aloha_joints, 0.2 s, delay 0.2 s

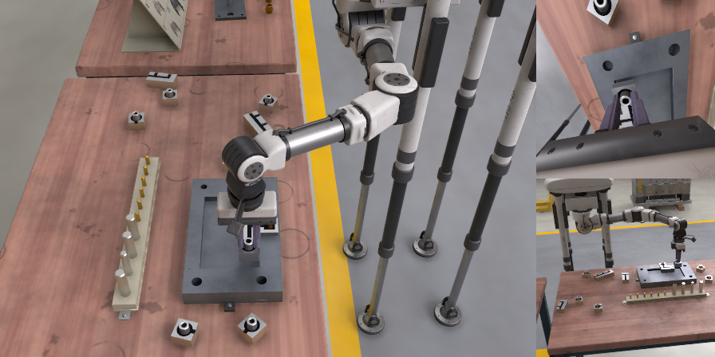R joints -95 96 88 70 -95 -94 118, 553 544 952, 0 0 -100, 100 -5 0, 19. Torso joints 633. Base. Camera 562 1334 1895, -4 -71 -70, -100 7 -1
[-1.661, 1.672, 1.542, 1.215, -1.660, -1.633, 2.061, 0.17, 0.633, 0.000, 0.000, 0.000]

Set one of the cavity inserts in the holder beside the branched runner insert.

[-1.662, 1.668, 1.543, 1.221, -1.657, -1.631, 2.056, 0.00, 0.633, 0.000, 0.000, 0.000]
